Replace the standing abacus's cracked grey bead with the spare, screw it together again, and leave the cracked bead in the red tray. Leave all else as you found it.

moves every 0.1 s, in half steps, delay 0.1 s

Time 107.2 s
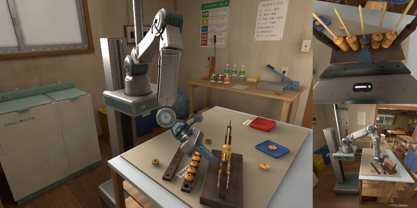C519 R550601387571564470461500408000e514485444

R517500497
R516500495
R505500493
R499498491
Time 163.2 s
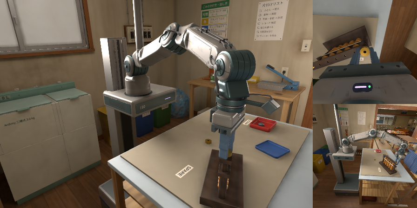C519 R546573358500600500437500423029e521499441

R500502500501450502510
R500502500501400502500
R500502500500376500500
R500498500500374500500
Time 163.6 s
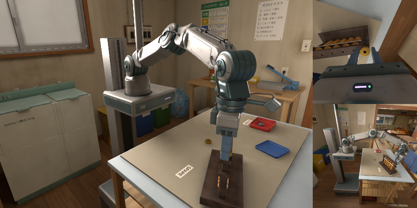C519 R546573358500600500477500403039e519498440

R499498498500376500500
R500498500500376500500
R500500500500376500500
R500498500500376500500
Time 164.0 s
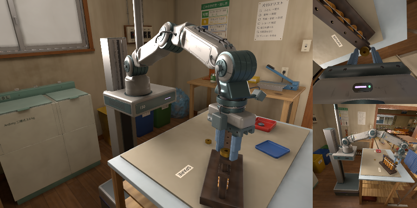C519 R546573358500600500562500421039e516496439

R499498498500376500500
R499498498500376500500
R500500500501376502500
R500500500501376502500
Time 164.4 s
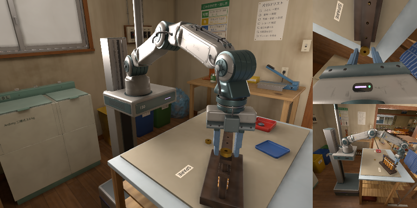C519 R546573358500600500600500500039e513496438

R501502502500376500500
R498500501500376500500
R498498501501376502500
R500500500501376502500
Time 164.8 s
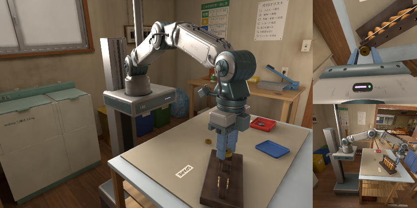C519 R546573358500600499562501578039e509495436

R500500500501376502500
R500500500500376500500
R500500500502376499500
R500500500503376501500
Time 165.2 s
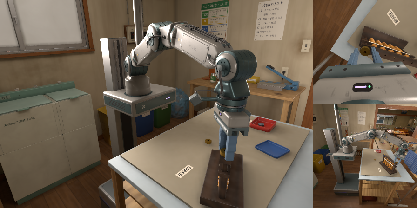C519 R546573358500600500478500597039e506496435

R500500500500376500500
R500500500500376500500
R498498501500376500500
R500500500500392500472
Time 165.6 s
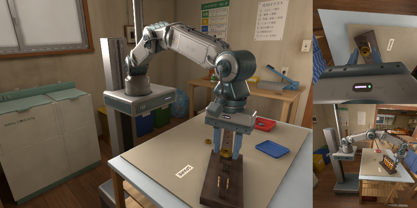C519 R546573358500600500410500543039e503497433

R500500500500476500500
R500500500500568500500
R500500500500616500500
R500500500500624500500
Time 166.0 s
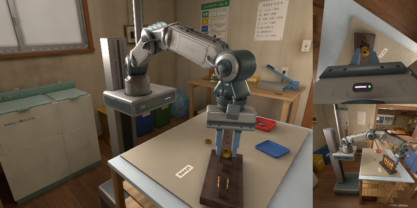C519 R546573358500600500410500544027e503497433

R500500500500624500500
R500500500498624501500
R500500500497624499500
R502500499497624499500
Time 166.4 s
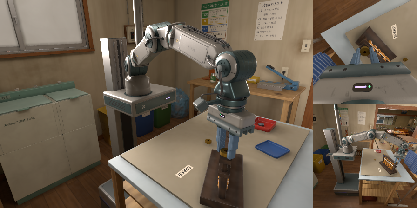C519 R546573358500600500479500598027e507496435

R502500499499624498500
R502500499499624498500
R501500497498624501500
R501500497498624501500
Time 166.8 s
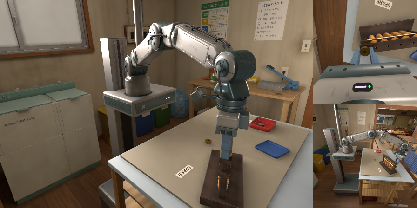C519 R546573358500600500563500577027e510496436

R501500497497624499500
R499500498497624499500
R499500498498624501500
R499500498498624501500
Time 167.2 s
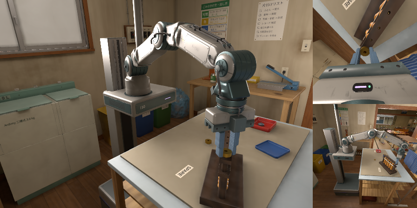C519 R546573358500600500600500499027e513496438

R499500498498624501500
R499500498498624501500
R499500498498624501500
R499500498498624501500
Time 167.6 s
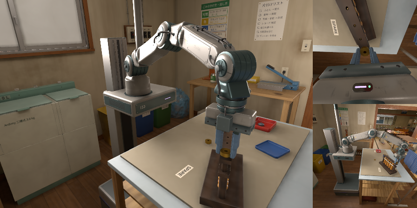C519 R546573358500600500561500421027e517497439

R499500498498624501500
R499500498498624501500
R499500498498624501500
R497500499500616500500
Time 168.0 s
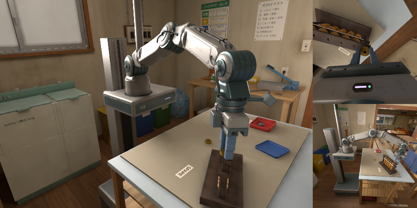C519 R546573358500600500476500403027e520498441

R497500499500576500500
R497500499498530501500
hold
hold
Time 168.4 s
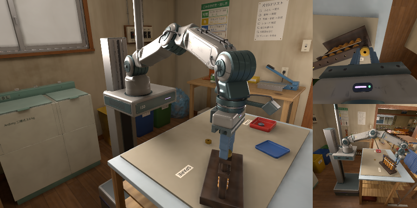C519 R546573358500600500436500423027e521499441

R498500501500450500512
R498500501500400500500
R500498500500376500500e494496497
R502498499498376501500
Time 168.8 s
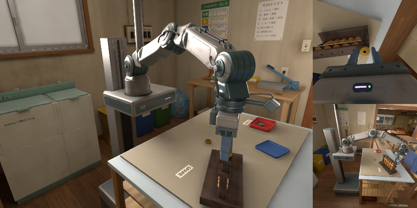C519 R545573358500600500477500403039e519498440

R502500499500376500500
R498500501501376502500
R498500501501376502500
R501500502500376500500
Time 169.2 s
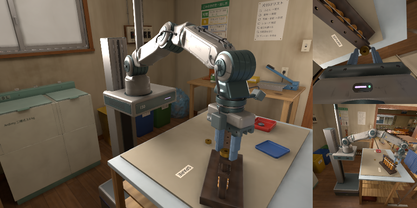C519 R545573358500600500562500421039e517497439

R500500500500376500500
R499500498500376500500
R500500500501376502500
R500500500501376502500
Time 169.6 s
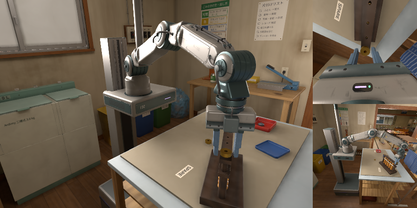C519 R546573358500600499600500499039e513496438

R500500500502376499500
R500500500502376499500
R500500500500376500500
R501500502500376500500
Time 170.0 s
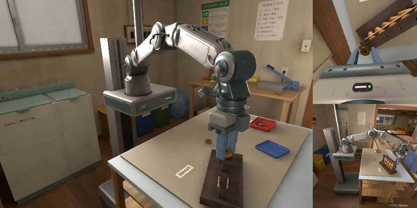C519 R546573358500600500563500578039e510496436

R500500500501376502500
R500500500501376502500
R500500500500376500500
R500498500500376500500
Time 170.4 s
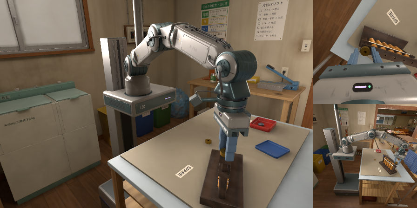C519 R546573358500600500478500598039e506496435

R498498501500376500500
R500500500500376500500
R500500500500376500500
R500500500500392500472
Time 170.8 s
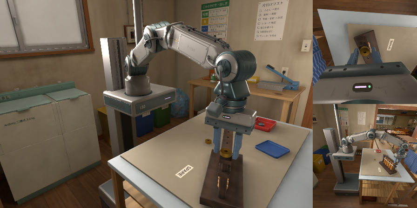C519 R546573358500600500410500543039e503496433

R500500500500476500500
R500500500500566500500
R500500500500614500500
R500500500500624500500
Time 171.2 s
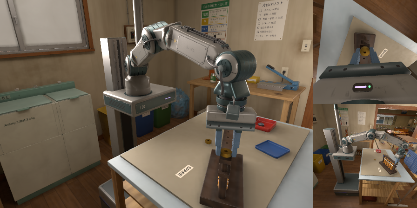C519 R546573358500600500410500544029e504496434

R500500500500626500500
R500500500499626498500
R502500499497624499500
R502500499498624501500
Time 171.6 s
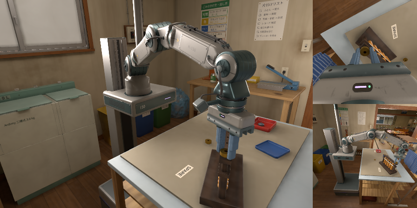C519 R546573358500600500479500598029e507496435

R502500499498624501500
R502500499498624501500
R501500497497624499500
R501500497497624499500
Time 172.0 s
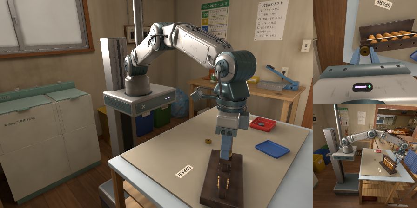C519 R546573358500600501563500577029e511496437

R501500497498624501500
R501500497498624501500
R501500497498624501500
R501500497498624501500
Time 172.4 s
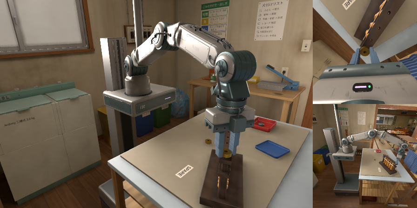C519 R546573358500600500600500499029e514496438

R501500497498624501500
R499500498498624501500
R499500498498624501500
R499500498498624501500
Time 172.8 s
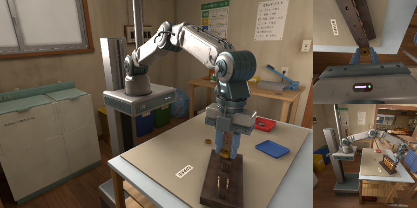C519 R546573358500600500561500421029e517497440

R499500498498624501500
R499500498499624498500
R499500498497624499500
R499500498498616501500
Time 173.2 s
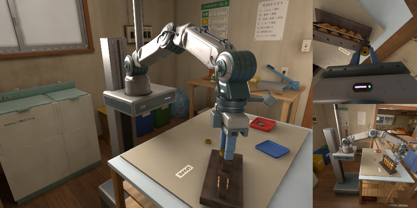C519 R546573358500600500476500403029e520498441

R499500498498574501500
R499500498498530501500
hold
hold
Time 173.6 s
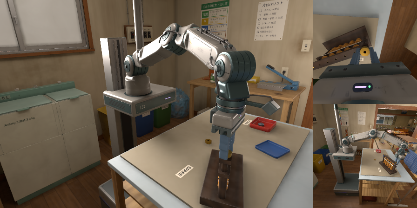C519 R546573358500600500437500423028e521499441

R499500498498450501510
R499500498498400501500
R499500498500376500500
R501500502501376502500
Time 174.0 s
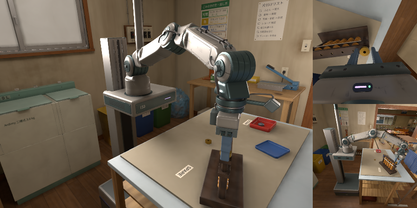C519 R546573358500600500477500403038e519498440

R501500502501376502500
R501500502500376500500
R497500499500376500500
R498500501500376500500
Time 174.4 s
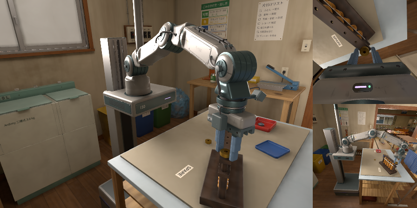C519 R546573358500600500562500421038e516497439

R500498500500376500500
R500498500501376502500
R500500500501376502500
R500502500500376500500
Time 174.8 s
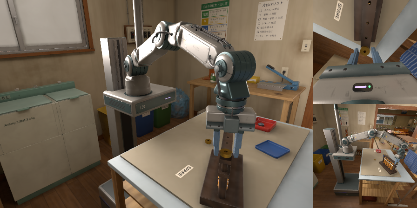C519 R546573358500600500600500500038e513496438

R500500500500376500500
R500498500501376502500
R501500502501376502500
R500502500501376502500
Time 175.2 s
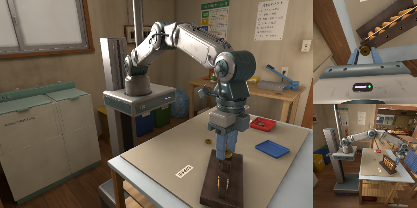C519 R546573358500600500562501578038e509496436

R500500500502376499500
R500500500502376499500
R500500500500376500500
R500500500500376500500
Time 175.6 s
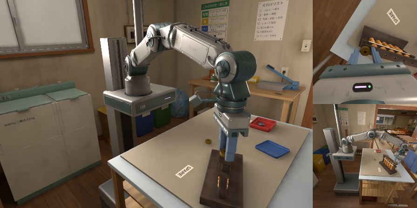C519 R546573358500600500478500597038e506496434

R501498502500376500500
R500500500500376500500
R500500500500376500500
R500500500500394500473
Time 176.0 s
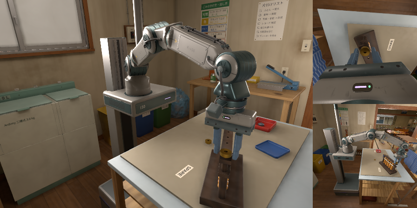C519 R546573358500600500410500543038e502497433

R500500500500476500500
R500500500500566500500
R500500500500614500500
R500500500500624500500
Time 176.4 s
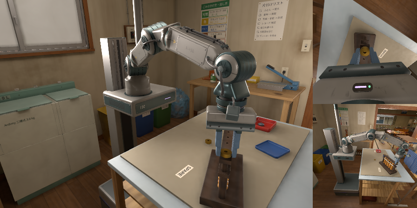C519 R546573358500600500410500544028e503497433

R500500500498624501500
R500500500498624501500
R502500499500624500500
R502500499499626498500
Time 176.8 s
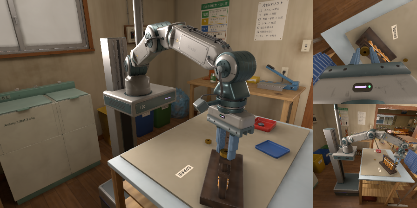C519 R546573358500600500479500598028e507496435

R502500499499624498500
R502500499498624501500
R501500497498624501500
R501500497497624499500
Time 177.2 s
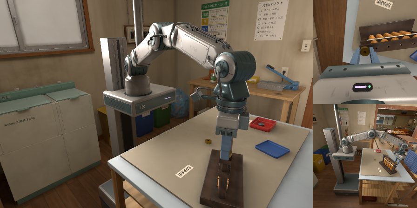C519 R546573358500600500563500577028e510496436

R499500498499624498500
R500500500499624498500
R500500500499624498500
R500500500500624500500
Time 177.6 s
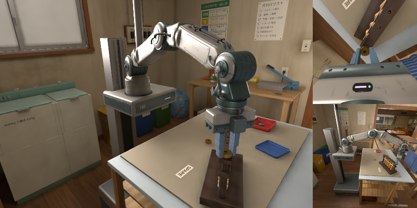C519 R546573358500600500600500499027e513496438

R500500500498624501500
R500500500498624501500
R500500500498624501500
R499500498498624501500
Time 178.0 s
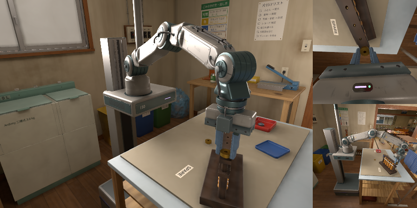C519 R546573358500600500561500421027e517497439

R499500498498624501500
R499500498498624501500
R501500497498624501500
R501500497498616501500
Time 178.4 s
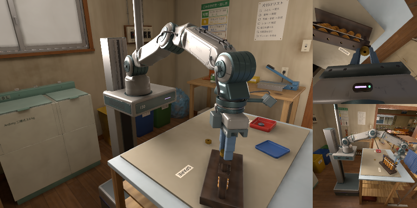C519 R546574358500600500476500403027e520499440

R501500497498576501500e516508507
R501500497498530501500
hold
hold
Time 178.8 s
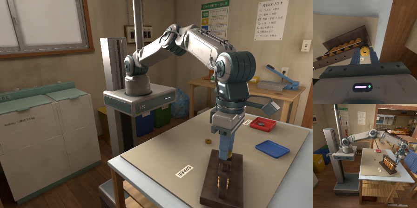C519 R546574358500600501436500423027e521500441

R499500498498450501512
R499500498498400501500
R499500498500376500500
R500500500500374500500
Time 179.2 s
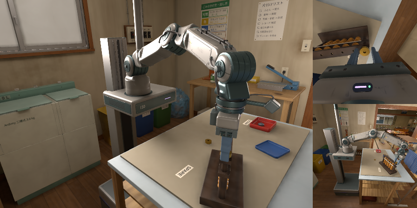C519 R546574358500600500466500406039e521499441

R500500500500376500500
R501500502500376500500
R500500500500376500500
R500500500500376500500
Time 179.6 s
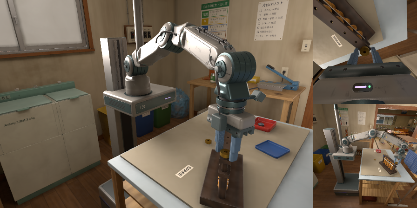C519 R546574358500600500562500421039e516497439

R500498500500376500500
R500498500501376502500
R500500500501376502500
R500500500500376500500
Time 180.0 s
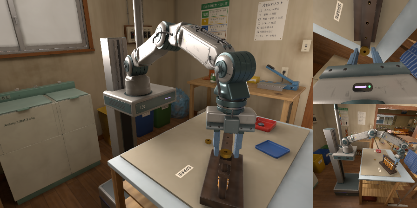C519 R546573358500600500600500500039e513496438

R498500501500376500500
R498498501500376500500
R500500500501376502500
R500500500501376502500
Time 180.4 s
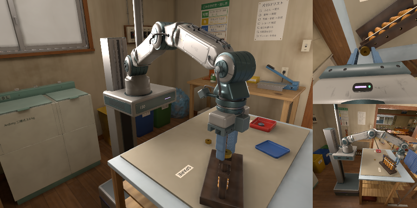C519 R546573358500600500571500571039e510496437

R500502500501376502500
R500500500500376500500
R500500500500378500500
R501498502500378500500
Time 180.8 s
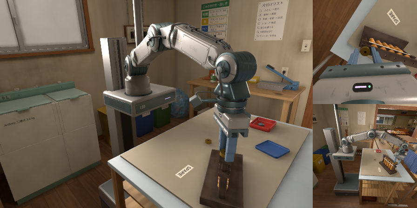C519 R546574358500600500478500598039e506496435

R500500500501376502500
R500500500501392502472
R500500500500476500500
R500500500499566498500
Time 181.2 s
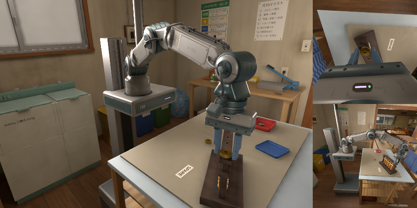C519 R546574358499600500416500554027e504497434

R500500500499614498500
R500500500499624498500
R500500500499624498500
R500500500497624499500
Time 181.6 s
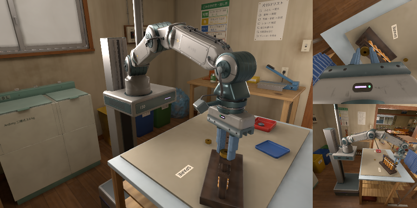C519 R546574358500600500479500598027e507496435

R502500499497624499500
R502500499498624501500
R501500497498624501500
R499500498498624501500
